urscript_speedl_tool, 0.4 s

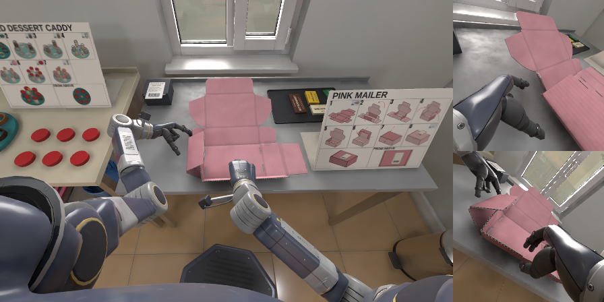R 29 588 279, -1 97 26, -5 -26 96, 29, tips 15 25 124, 24 69 125, 6 69 125, -10 40 66, -21 39 59. L -172 632 458, 70 63 -34, -30 -17 -94, 96, tips 15 12 123, 23 -104 125, 6 -107 125, -10 -40 66, -22 -39 60. Base. Head 10 57. Camera 1428, 0 84 55, 100 0 0

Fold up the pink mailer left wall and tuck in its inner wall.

speedl(in_tool([0.000, 0.000, 0.043, 0.00, 0.00, 0.00]), a=5) # right
rq_move(203) # right
set_thumb([0.000, 0.016, -0.003]) # right
set_index([-0.001, -0.009, -0.001]) # right
set_middle([0.000, -0.007, -0.001]) # right
set_ring([0.000, 0.000, 0.000]) # right
set_little([0.000, 0.000, 0.000]) # right
speedl(in_tool([0.000, 0.000, 0.000, 0.00, 0.00, 0.00]), a=5) # left
rq_move(0) # left
set_thumb([0.000, 0.000, 0.000]) # left
set_index([0.000, 0.000, 0.000]) # left
set_middle([0.000, 0.000, 0.000]) # left
set_ring([0.000, 0.000, 0.000]) # left
set_little([0.000, 0.000, 0.000]) # left
set_base([0.000, 0.000, 0.000])
set_head([0.00, 0.00])
